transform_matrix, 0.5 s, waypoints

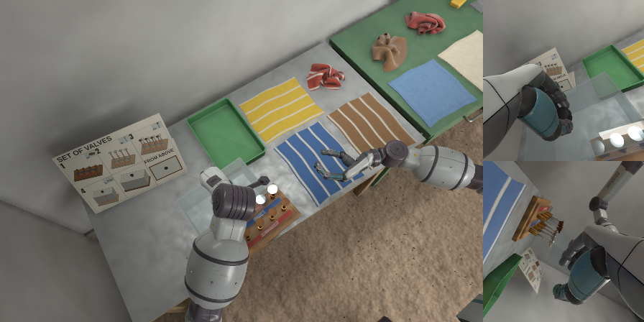R 798 -222 173, 88 47 -1, -47 88 0, 41, tips 21 27 153, 30 88 155, 6 89 154. L 864 171 334, 0 -1 -100, -99 -10 0, 23, tips 21 -34 153, 30 -77 155, 6 -78 155. Base. Camera 526 261 1268, 37 -20 -91, -58 -81 -6
right matrix: -0.008 -0.469 0.883 0.798 0.001 0.883 0.469 -0.222 -1.000 0.005 -0.007 0.173; gripper: 0.041; thumb: 0.021 0.027 0.153; index: 0.030 0.088 0.155; middle: 0.006 0.089 0.154
left matrix: 0.103 -0.995 0.005 0.864 -0.995 -0.103 -0.005 0.171 0.006 -0.004 -1.000 0.334; gripper: 0.023; thumb: 0.021 -0.034 0.153; index: 0.030 -0.077 0.155; middle: 0.006 -0.078 0.155
base: 0.000 0.000 0.000

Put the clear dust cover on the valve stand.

right matrix: -0.007 -0.469 0.883 0.798 0.001 0.883 0.469 -0.222 -1.000 0.004 -0.006 0.174
left matrix: 0.135 -0.991 0.004 0.787 -0.991 -0.135 -0.008 0.070 0.008 -0.003 -1.000 0.318; gripper: 0.009; thumb: 0.024 -0.058 0.146; index: 0.029 -0.060 0.149; middle: 0.006 -0.071 0.152
